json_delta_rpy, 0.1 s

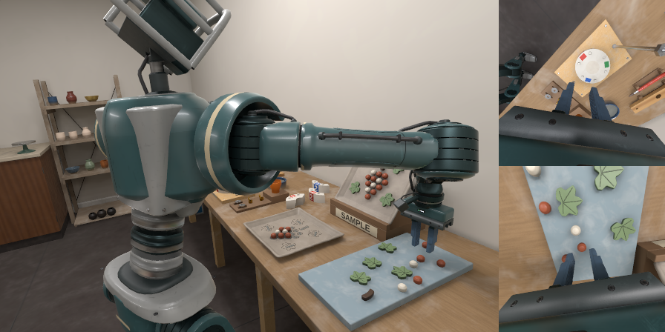R 488 -424 72, 1 1 -100, 31 95 1, 29. L 591 460 222, 1 -1 -100, 99 17 1, 30. Base. Camera -326 -569 528, 70 66 -27, 66 -75 -8

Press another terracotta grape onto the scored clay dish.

{"right": {"position": {"x": -0.3, "y": 0.3, "z": -3.6}}}
